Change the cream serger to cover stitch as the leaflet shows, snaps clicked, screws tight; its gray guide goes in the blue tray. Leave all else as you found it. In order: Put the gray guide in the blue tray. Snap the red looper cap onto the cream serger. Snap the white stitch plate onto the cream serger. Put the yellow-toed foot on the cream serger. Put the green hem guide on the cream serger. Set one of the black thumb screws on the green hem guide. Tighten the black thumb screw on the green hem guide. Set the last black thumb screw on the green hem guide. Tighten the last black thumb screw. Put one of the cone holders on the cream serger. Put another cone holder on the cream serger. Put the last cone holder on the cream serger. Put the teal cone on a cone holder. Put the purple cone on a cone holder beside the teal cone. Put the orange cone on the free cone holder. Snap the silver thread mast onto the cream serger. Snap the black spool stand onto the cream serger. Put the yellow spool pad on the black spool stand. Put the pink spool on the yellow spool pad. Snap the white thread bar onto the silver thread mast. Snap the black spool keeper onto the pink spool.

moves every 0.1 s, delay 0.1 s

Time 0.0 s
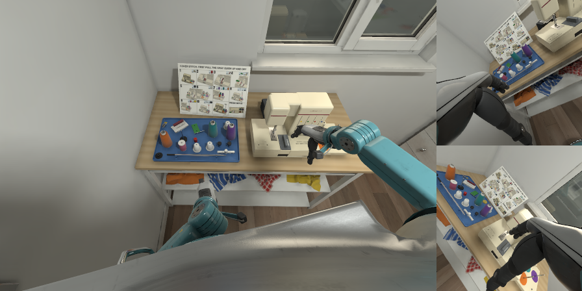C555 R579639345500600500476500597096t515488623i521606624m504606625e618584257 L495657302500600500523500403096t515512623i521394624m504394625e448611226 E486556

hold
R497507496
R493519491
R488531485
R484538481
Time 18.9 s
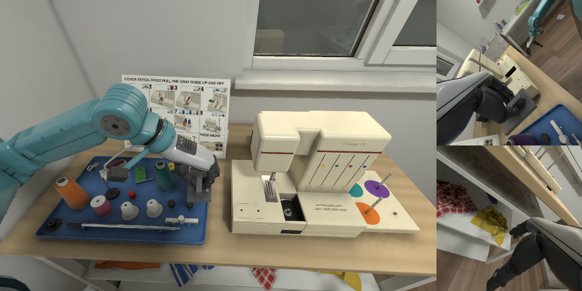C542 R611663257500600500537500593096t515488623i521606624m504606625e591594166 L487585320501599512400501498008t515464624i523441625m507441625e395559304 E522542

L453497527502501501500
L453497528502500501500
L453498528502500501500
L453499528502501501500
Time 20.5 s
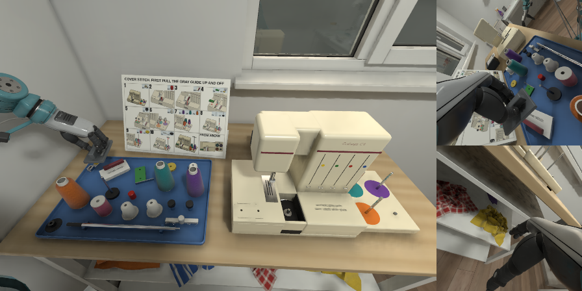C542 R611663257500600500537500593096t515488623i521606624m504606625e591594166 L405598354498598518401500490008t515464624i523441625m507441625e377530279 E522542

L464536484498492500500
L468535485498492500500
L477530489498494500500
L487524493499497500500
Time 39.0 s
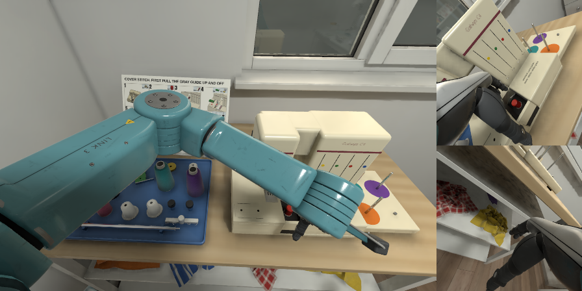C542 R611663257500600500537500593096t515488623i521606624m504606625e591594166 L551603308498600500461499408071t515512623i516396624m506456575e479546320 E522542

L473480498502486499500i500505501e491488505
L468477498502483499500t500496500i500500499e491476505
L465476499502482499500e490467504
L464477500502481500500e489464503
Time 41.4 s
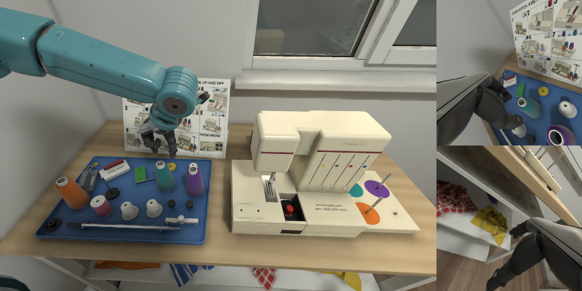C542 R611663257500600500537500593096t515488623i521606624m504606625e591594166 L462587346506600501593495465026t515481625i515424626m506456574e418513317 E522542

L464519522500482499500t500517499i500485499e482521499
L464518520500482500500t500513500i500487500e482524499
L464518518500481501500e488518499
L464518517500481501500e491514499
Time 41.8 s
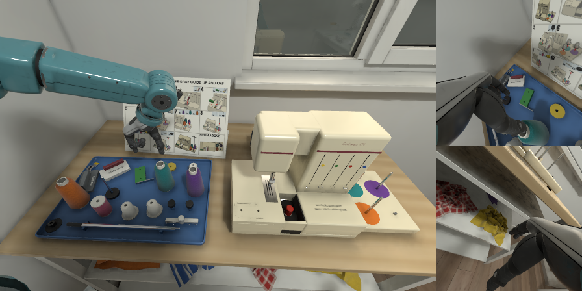C542 R611663257500600500537500593096t515488623i521606624m504606625e591594166 L447595355506600501599494492051t515498624i515408625m506456574e412522317 E522542

Re500500500 L465518515500481501500e490518499
L465517513500481501500e492518499
L465518512500482501500
L466517512500482501500
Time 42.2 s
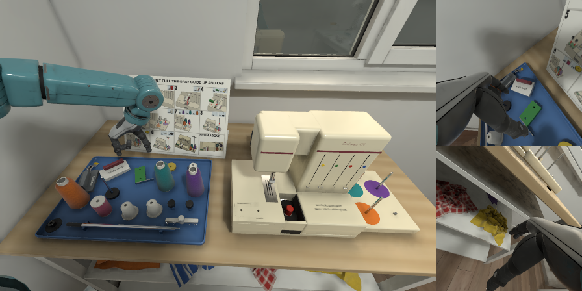C542 R611663257500600500537500593096t515488623i521606624m504606625e591594166 L433602361505600502598495517054t515500625i515406625m506456574e409528316 E522542

L465517511500481502500
L465517509499481502500
L467517508499482502500
L469516508499484502500
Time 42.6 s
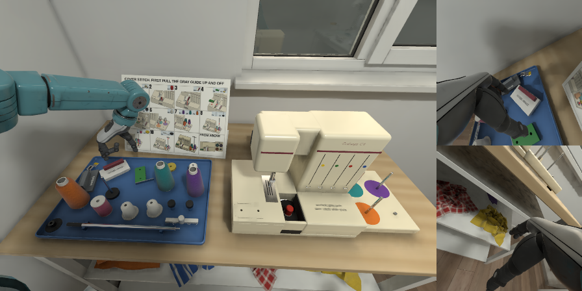C542 R611663257500600500537500593096t515488623i521606624m504606625e591594166 L416610366502600501589497546054t515500625i515406625m506456574e409535318 E522542

L475512506499487502500
L482509504499490501500
L490505502
hold
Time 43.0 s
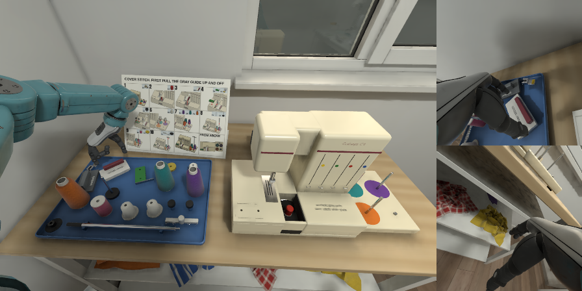C542 R611663257500600500537500593096t515488623i521606624m504606625e591594166 L407615368500600500579500561054t515500625i515406625m506456574e412539319 E522542

L500499500501500500500
hold
hold
L498498504500505501500
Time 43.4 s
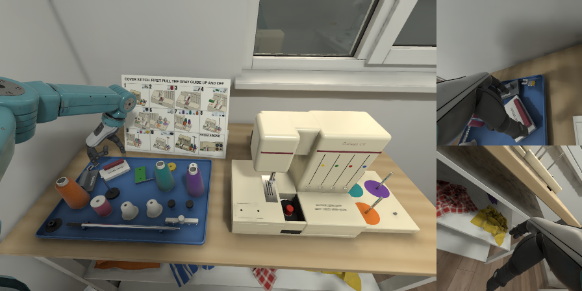C542 R611663257500600500537500593096t515488623i521606624m504606625e591594166 L406615368500600500579499562054t515500625i515406625m506456574e412539319 E522542

L496496509500510501500
L495493512500515500500
L494492514501518500500
L493491515501519500500
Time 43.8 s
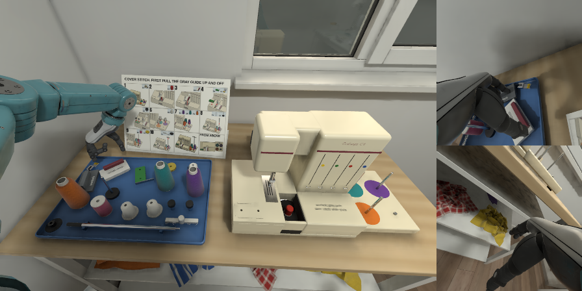C542 R611663257500600500537500593096t515488623i521606624m504606625e591594166 L404613372500600500588500548054t515500625i515406625m506456574e411538319 E522542

L493491515501519500500e491500495
L493491515501520500500e489501494
L493491514501520501500
L494491514502519501500
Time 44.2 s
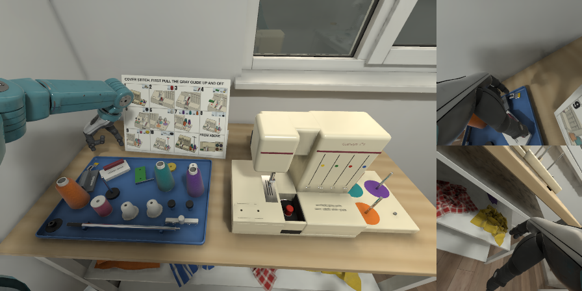C542 R611663257500600500537500593096t515488623i521606624m504606625e591594166 L401609379500600502598500521054t515500625i515406625m506456574e407537316 E522542

L495492513502519500500
L495492513501519499500
L494491513501520500500
L495491512501520500500
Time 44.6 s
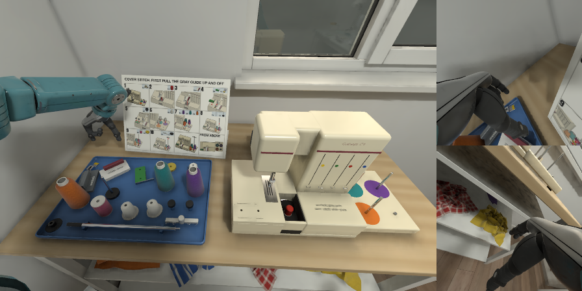C542 R611663257500600500537500593096t515488623i521606624m504606625e591594166 L399606384501600503600499492054t515500625i515406625m506456574e403536313 E522542

L496491511502519499500
L496492511502519499500
L496492511501519500500
L496492510501520500500
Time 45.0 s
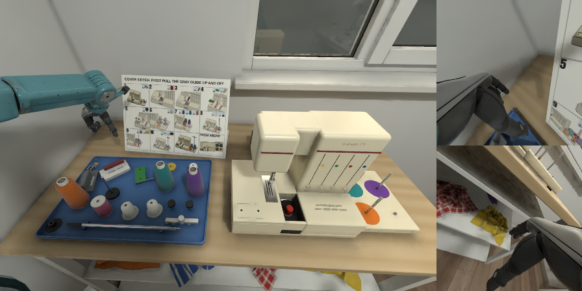C542 R611663257500600500537500593096t515488623i521606624m504606625e591594166 L398602389502600505594499467054t515500625i515406625m506456574e399535310 E522542

L497492509501520499500
L497492508502519499500e489498490
L498492508502519499500e491497492
L498492507501519498500
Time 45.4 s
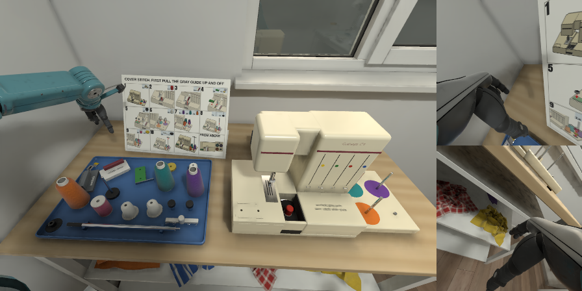C542 R611663257500600500537500593096t515488623i521606624m504606625e591594166 L396598393505600505579500439054t515500625i515406625m506456574e394534306 E522542

L498492507501519498500
L499492507501520499500
L500493506501520499500
L500493505501519498500
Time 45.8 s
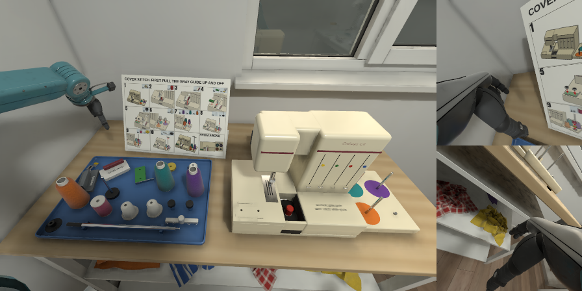C542 R611663257500600500537500593096t515488623i521606624m504606625e591594166 L396595396508600504561499421054t515500625i515406625m506456574e391535303 E522542

L500493504500519498500
L500493504500520498500
L502493503501520499500
L502493502501519499500
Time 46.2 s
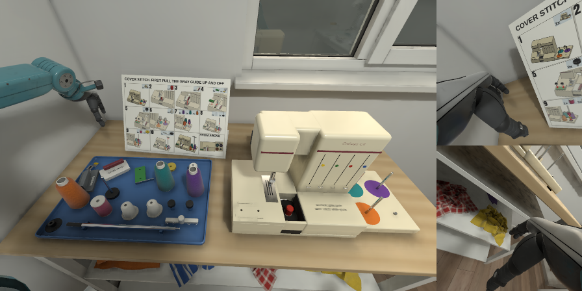C542 R611663257500600500537500593096t515488623i521606624m504606625e591594166 L396592398512599502532498405054t515500625i515406625m506456574e390535302 E522542

L502494500500519498500
L503496498500520499500
L504498497500520499500
L504500494500520500500
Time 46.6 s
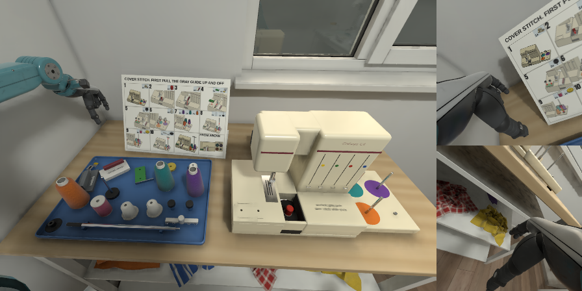C542 R611663257500600500537500593096t515488623i521606624m504606625e591594166 L397590397513599499504498400054t515500625i515406625m506456574e390536302 E522542

L505502492500520500500
L505505489500520500500
L506507486500520501500
L507509483500519501500
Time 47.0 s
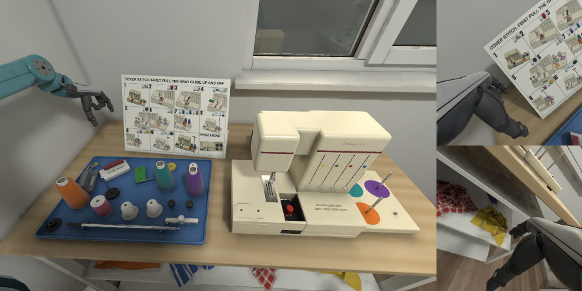C542 R611663257500600500537500593096t515488623i521606624m504606625e591594166 L399591394513599496478499402054t515500625i515406625m506456574e390537302 E522542

L508512479500519501500
L509516475501519502500
L511519471502520503500
L512524465502519503500
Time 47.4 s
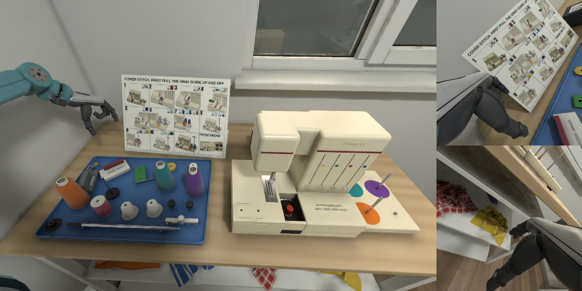C542 R611663257500600500537500593096t515488623i521606624m504606625e591594166 L403597384508599494449499414054t515500625i515406625m506456574e385540296 E522542

L512528461502519503500
L512530458503517503500
L512529459504515502500
L510525465503511502500
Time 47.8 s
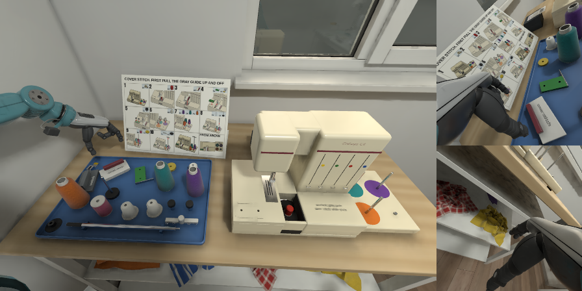C542 R611663257500600500537500593096t515488623i521606624m504606625e591594166 L407607370502600496430499429054t515500625i515406625m506456574e380541288 E522542

L507518475502508501500
L504510487
L502503496500501500500
hold
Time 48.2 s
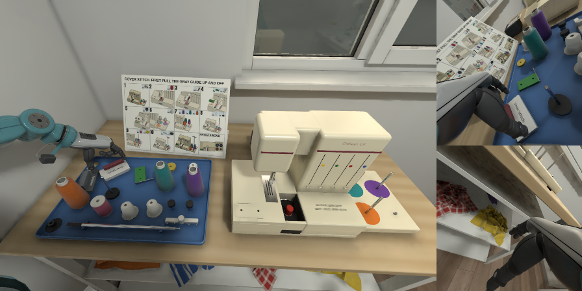C542 R611663257500600500537500593096t515488623i521606624m504606625e591594166 L411615359500600500422500438054t515500625i515406625m506456574e377542281 E522542

L500500500
hold
hold
L499500501500496500500
L499500501500490500500
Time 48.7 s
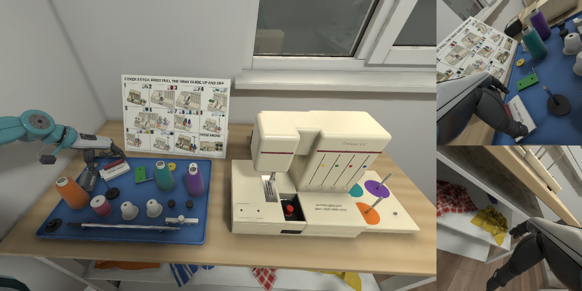C542 R611663257500600500537500593096t515488623i521606624m504606625e591594166 L411615359500600500422500437054t515500625i515406625m506456574e377542281 E522542

L499500501500485500500
L500500502500483500500
L499499503500481500500
L499500502500481500500
